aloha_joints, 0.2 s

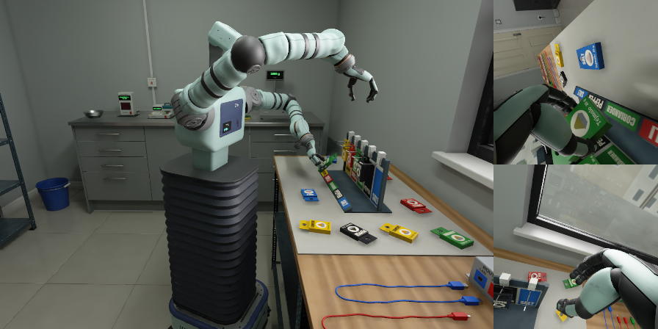R joints 123 45 -89 80 -103 70 -126, 566 12 431, 2 34 -94, 100 0 2, 34, tips 12 16 104, 18 63 105, 3 63 105. L joints 41 81 -62 135 29 -41 3, 429 220 116, 76 18 -63, -12 98 14, 51, tips 13 -9 105, 17 -72 106, 3 -72 106. Torso joints 301. Base. Camera 650 -1030 538, -41 85 -33, 90 43 0
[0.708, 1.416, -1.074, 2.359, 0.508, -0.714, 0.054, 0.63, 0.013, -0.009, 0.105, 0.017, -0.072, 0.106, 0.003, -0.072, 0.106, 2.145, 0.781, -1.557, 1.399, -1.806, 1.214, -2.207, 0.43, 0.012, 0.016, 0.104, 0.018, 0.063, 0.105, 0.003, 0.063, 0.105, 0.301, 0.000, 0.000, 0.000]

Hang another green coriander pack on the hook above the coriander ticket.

[0.560, 1.322, -0.980, 2.357, 0.240, -0.819, 0.163, 0.45, 0.013, -0.021, 0.103, 0.017, -0.065, 0.105, 0.003, -0.067, 0.105, 2.145, 0.781, -1.558, 1.400, -1.806, 1.214, -2.207, 0.43, 0.012, 0.016, 0.104, 0.018, 0.062, 0.105, 0.003, 0.063, 0.105, 0.301, 0.000, 0.000, 0.000]
